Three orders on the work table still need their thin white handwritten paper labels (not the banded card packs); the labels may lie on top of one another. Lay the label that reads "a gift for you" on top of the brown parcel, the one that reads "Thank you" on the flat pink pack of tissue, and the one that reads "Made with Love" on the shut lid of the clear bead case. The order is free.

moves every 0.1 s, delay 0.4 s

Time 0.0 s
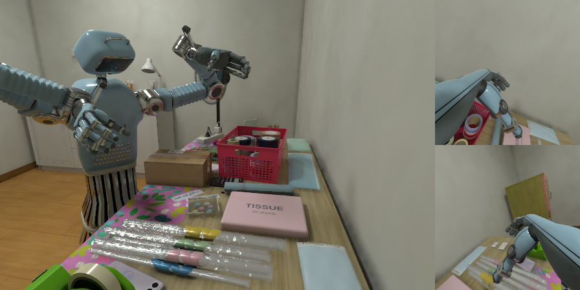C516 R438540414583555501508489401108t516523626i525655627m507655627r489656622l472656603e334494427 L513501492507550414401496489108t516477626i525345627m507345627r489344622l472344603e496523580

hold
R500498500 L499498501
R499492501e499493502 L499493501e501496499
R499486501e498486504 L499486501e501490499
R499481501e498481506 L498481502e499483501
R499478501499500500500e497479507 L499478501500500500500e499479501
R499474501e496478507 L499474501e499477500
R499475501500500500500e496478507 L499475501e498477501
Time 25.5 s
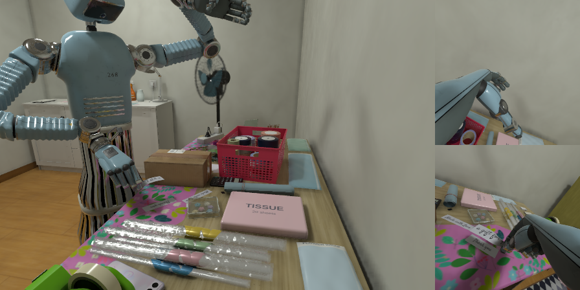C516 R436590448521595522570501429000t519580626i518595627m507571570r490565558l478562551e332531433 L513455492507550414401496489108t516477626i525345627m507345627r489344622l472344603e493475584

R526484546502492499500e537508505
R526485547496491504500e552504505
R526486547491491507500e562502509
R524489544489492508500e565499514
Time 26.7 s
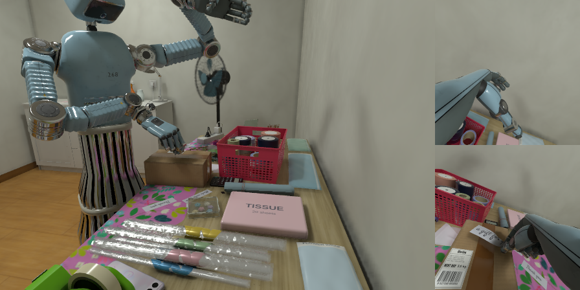C516 R463579496509597523587503451000t518580626i518595627m507572570r490565558l478562551e377536445 L513455492507550414401496489108t516477626i525345627m507345627r489344622l472344603e493475584

hold
Rm501499498
Rt498502499i500499499m501498500r500500502l501500502
Rt498496501i499511501m500498505r500500505l502497505
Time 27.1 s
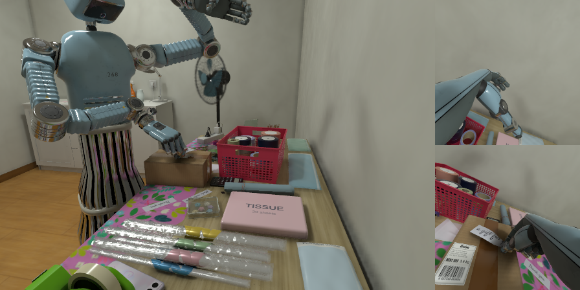C516 R463582496509597523587504451000t518580626i518595627m507572570r490565558l478562551e376537445 L513455492507550414401496489108t516477626i525345627m507345627r489344622l472344603e493475584

Rt498485501i499519501m500496508r500498510l502499509
Rt498484500i499520500m500498508r500499506l501499508
Rt498486500i499511500
Rt499496500m500501504r500500503
Rt499498500l501500502
Rt500500499i500499500
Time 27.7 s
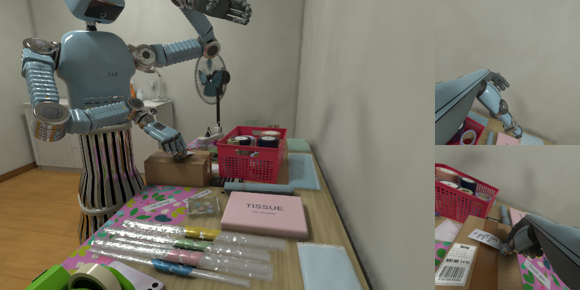C516 R463582496509597523587504451000t518572627i517608628m507569576r490563565l479560558e376537445 L513455492507550414401496489108t516477626i525345627m507345627r489344622l472344603e493475584

Rt500504498r500500503
Rt500503499
hold
Rr500500501
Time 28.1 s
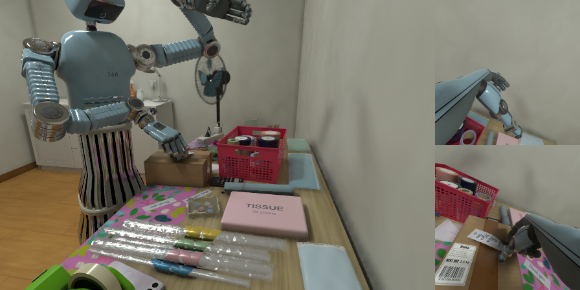C516 R463582496509597523587504451015t516561628i516615628m507570582r490563569l479560562e376537445 L513455492507550414401496489108t516477626i525345627m507345627r489344622l472344603e493475584

R499499500
hold
R500498500
R500496500
R501492500498500498500
R502490499496500497500
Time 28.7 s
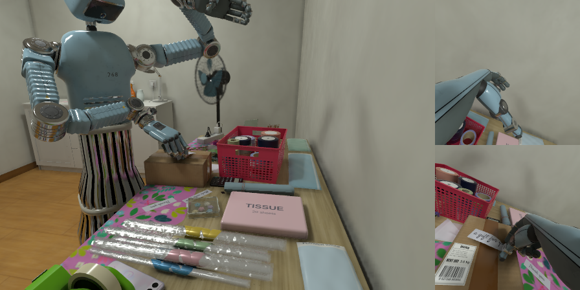C516 R462582496509597523587504451013t517562627i516615628m507570582r491563571l479560563e376537445 L513455492507550414401496489108t516477626i525345627m507345627r489344622l472344603e493475584

R504491498495500496500
R508492497494501496500
R509496496494501496500
R508499496495500496500
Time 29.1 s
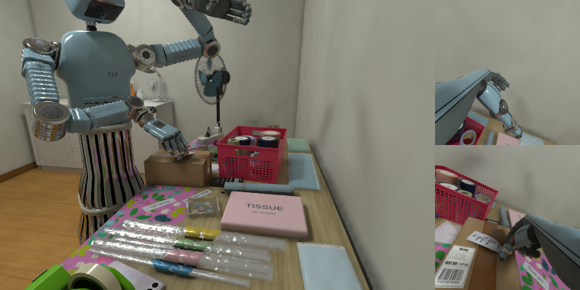C516 R463579495511597520587500451013t517562627i516615628m507570582r491563571l479560563e377537445 L513455492507550414401496489108t516477626i525345627m507345627r489344622l472344603e493475584

R505505497497500497500
R502509499e501501501
R500511500
R500510500
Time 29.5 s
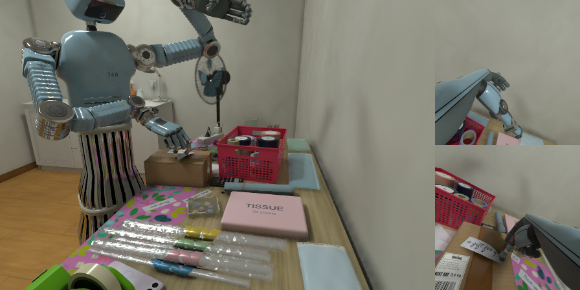C516 R467577493517598512587491451013t517562627i516615628m507570582r491563571l479560563e379536446 L513455492507550414401496489108t516477626i525345627m507345627r489344622l472344603e493475584

R500508500
R500505500t499501500
R499503500
R499502500t499502500
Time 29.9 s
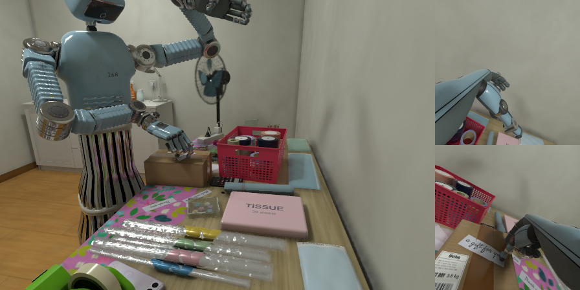C516 R468581493518598511587490451013t517563627i516615628m507570582r491563571l479560563e379537447 L513455492507550414401496489108t516477626i525345627m507345627r489344622l472344603e493475584

R499500500
R500496500
R500491499
R500487500
R499491500t499500500
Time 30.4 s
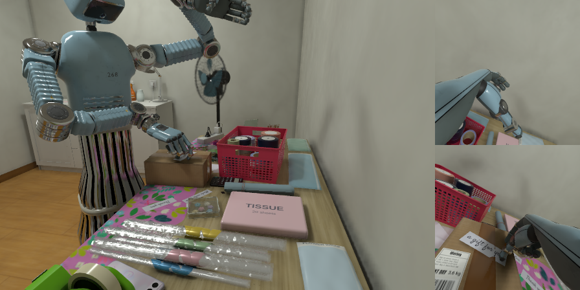C516 R468582493518598511587490451013t517563627i516615628m507570582r491563571l479560563e378538447 L513455492507550414401496489108t516477626i525345627m507345627r489344622l472344603e493475584

hold
hold
hold
Li499500500m500508501r500502501
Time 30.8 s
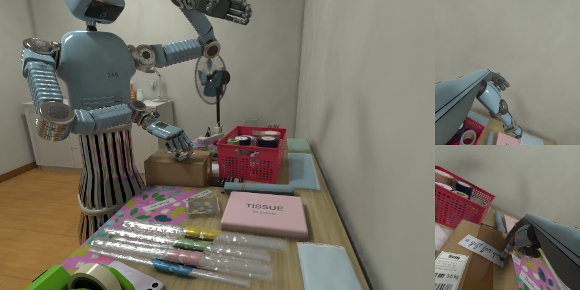C516 R468579493518598511587490451012t517563627i516615628m507570582r491563571l479560563e379537447 L513455492507550414401496489108t516477626i525345627m507345627r489344622l472344603e493475584

Li496500500m498535500r499521504l501509507
Li493500500m499571479r499568492l504547516
Li493500500m500571461r501582466l508583497
Li495500500m502548457r502566452l507582460
Lr502529458l504546448
Lr501508479l500513462
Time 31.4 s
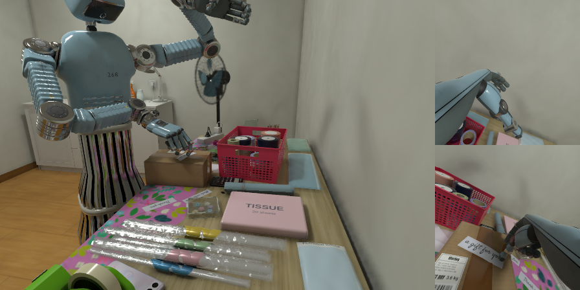C516 R468578493518598511587490451013t517563627i516615628m507570582r491563571l479560563e379537447 L513455492507550414401496489108t516477626i524345627m506356628r488349624l472346604e493475584

Lm501502496l501501488
R500499500 Lt500498500i500504500r501501497l502500494
R498494496 L504508495501501500500t500482501i500512500
R495488491502501499500e495493490 L510518488503502499500t500489500i500512500
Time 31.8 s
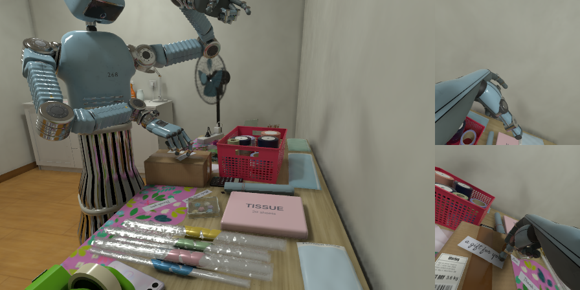C516 R468578493518598511587490451013t517563627i516615628m507570582r491563571l479560563e379537447 L513455492507550414401496489074t516478626i516345627m507430584r490436577l479439573e493475584

R490484484504502498500 L513528482504504498500t500491500i500512500
R486482476504502498500 L513535478505506498500t500492500i500512500
R481482468505502498500 L509541476506507498500i500512500
R477484461507503497500e458484471 L505544475507508497500i500512500
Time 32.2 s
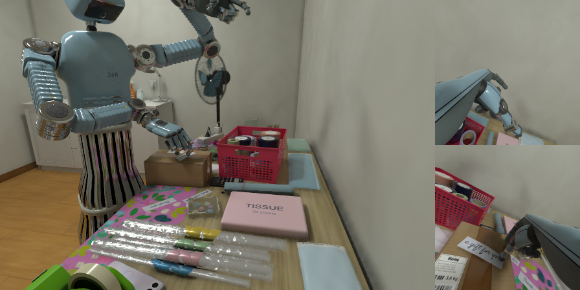C516 R467576492518598511586490451013t517563627i516615628m507570582r491563571l479560563e378535445 L514457490507551414401497490060t516468628i516353627m507431581r491437572l479439564e493476584

R473486457507503497500e451481472 L500546475507509497500t500495498i500512500
R472488455507503497500e446479476 L496546475508509497500t500493500i500512500
R472491455508503497500e443478481 L493546476508509496500t500488500i500512500
R471492455508503497500e443476487 L489546478508509496500t500488500i500505500
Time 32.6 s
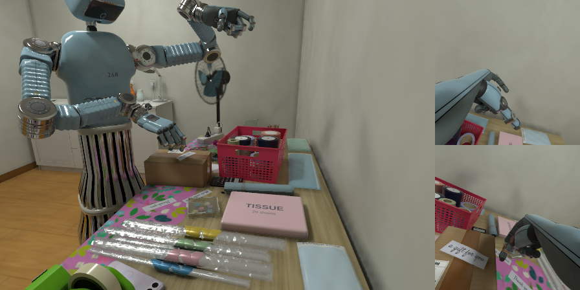C516 R460569481522596517584490447013t517563627i516615628m507570582r491563571l479560563e364530434 L519473481501558418400500499044t516460628i516368627m507431581r491437572l480439563e494481584

R470494455507503497500e443474492 L486546479509510497500t500488499i500505500
R470495455507503497500e446472497 L483545479509510497500t499488499i500502500m500501500
R470497456507503497500e449472501 L481545480509510496500t499499500i500504500m500501499r500500499l500500498
R469499456507504497500e453472505 L479545482509510496500t499498500i500501500m500501500r499500500l500500499
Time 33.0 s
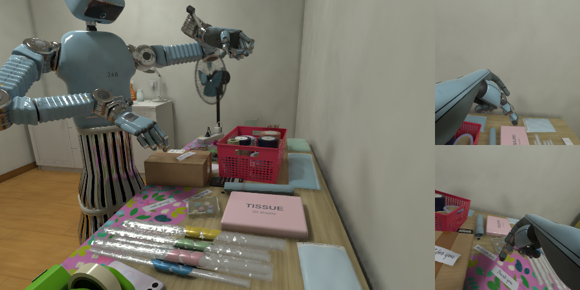C516 R448564462527592527581493442013t517563627i516615628m507570582r491563571l479560563e339521426 L516494470494567426401505513028t517451628i516382627m507430582r491437572l480439563e495480581

R467500457507504497500e457472508 L477544484509510496500t499499500i500501500
R467501458507503497500 L476543485509510496500t499496500i500502500m500501497r500500497l501500498
R469502462507503497500 L475543486509511496500t499496499i500499500m500501500r500499500l501500500
R471503468506503497500 L474543487509511496500t499500500i500501500m500501500
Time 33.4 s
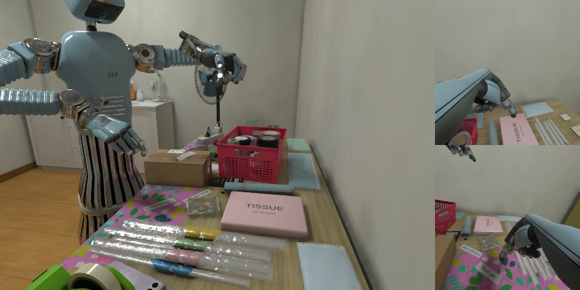C516 R435562443533588535578495438013t517563627i516615628m507570582r491563571l479560563e317508427 L509514462488577437405508529017t517442628i516386627m507430582r491437571l479439563e498493573

R475504475504502498500 L473543489510510496500t499499500i500501500m500502497r500500499l501500499
R480504482503502499500 L472543490510510495500i500499500m500501500r500500501l501500501
R487503490502501499500 L471543492509510495500t499497500i500501500m500501498r500500499l501500499e494525482
L469543494509510496500m501501496r500500497l501500497e494523483
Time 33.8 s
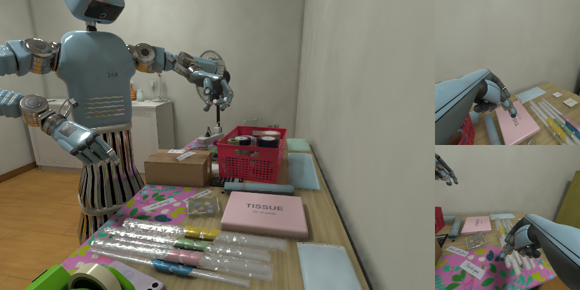C516 R421562426539582542575498434013t517563627i516615628m507570582r491563571l479560563e303499432 L498534456484586451411509545015t517440627i516387627m507430581r491437570l479439562e499506566

L469542496510510496500e493523484
L469542497510510495500r500500496l500500497e491523484
L469541500510510495500t499498499i500498500m500501501r499499504l500501503e490522486
L469541503510510495500r499500503l501501504e489521487
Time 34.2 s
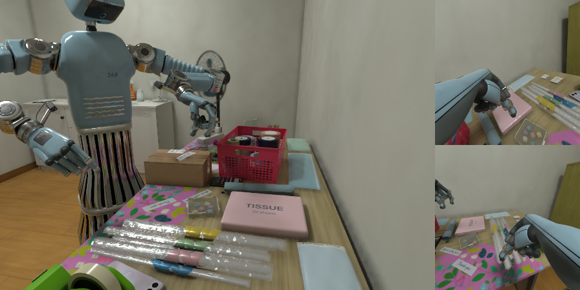C516 R413563420542579545574499433013t517563627i516615628m507570582r491563571l479560563e299497434 L485553453485593466419508559014t517439628i516387627m507430581r491437571l479439562e496518558

L470538505509509496500e490519489
R500500500 L474534506508508496500r500499501l501500501e490516491
L479527507507506497500
L484521506506505498500
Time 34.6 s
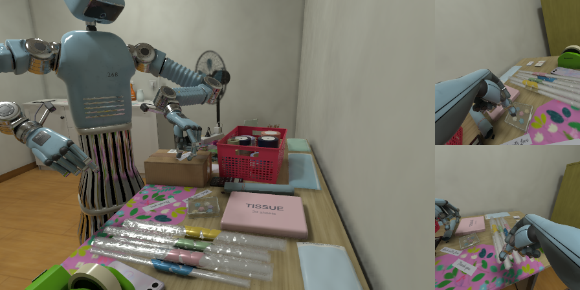C516 R414564420542579545574499433013t517563627i516615628m507570582r491563571l479560563e299497434 L472572453489598482430504571013t517438627i516387627m507430581r491437569l479439560e492528552

L490512504503503499500
hold
hold
hold
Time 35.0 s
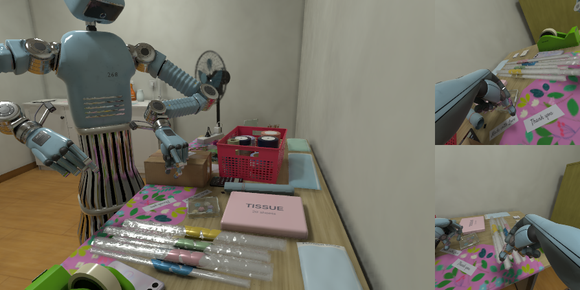C516 R414564420542579545574499433013t517563627i516615628m507570582r491563571l479560563e299497434 L462585456493600494437501578013t517437627i516386627m507430581r491437571l479440563e489533549

hold
L500500500
L500504500t499499500i500501500m500501500
L500515501t499498500i500503500m500501497r500500497l501500498
L500526501t499499500i500501500m500501500r499500500l501500500
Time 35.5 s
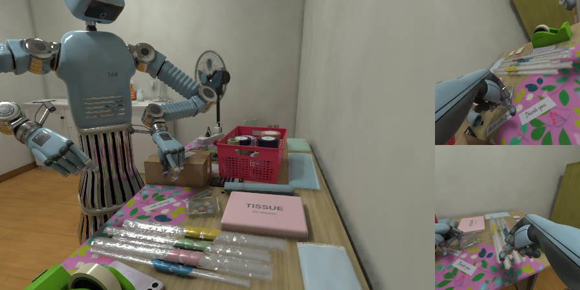C516 R414564420542579545574499433013t517563627i516615628m507570582r491563571l479560563e299497434 L460588457494600496439499580012t517437627i516386627m507430581r491437571l479439563e488535549

L499532501t499499500r500500501e493510502
L500531501500501500500i500499500
L500526501
L499519501
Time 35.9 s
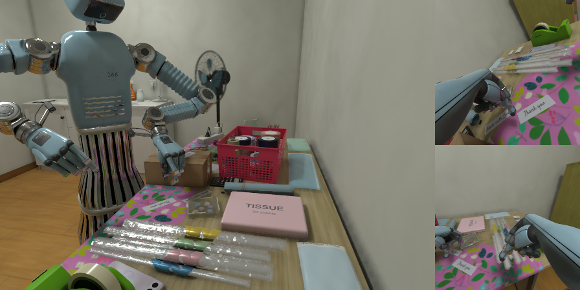C516 R414564420542579545574499433013t517563627i516615628m507570582r491563571l479560563e299497434 L460592457494600497439499579011t517436627i516387627m507430581r491437570l479439562e487536549

L500513500
L500509500
L500507501
L500505501
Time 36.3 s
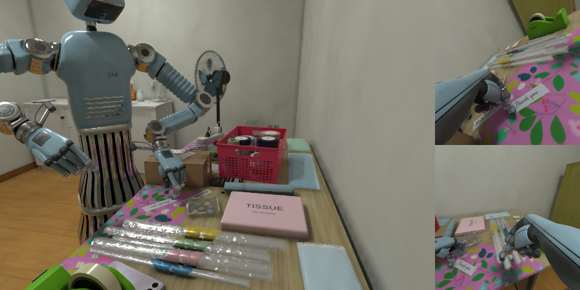C516 R414564420542579545574499433013t517563627i516615628m507570582r491563571l479560563e299497434 L460605458494600497440499580011t517437627i516387627m507431581r491437572l480439563e483540550

L500506501
L500507501i500499501
hold
Lt499498499i500497502
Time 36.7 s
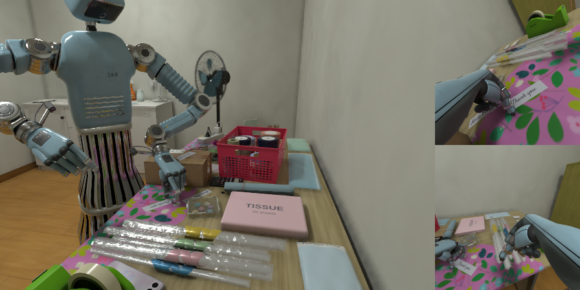C516 R414563420542579545574499433013t517563627i516615628m507570582r491563571l479560563e299497434 L460608457494600496440500580011t517437627i516387626m507431581r491437572l480439563e482542551

hold
Li499497503
Lt499494501i499504502
hold
Li500505501
Lt499495499i500505501
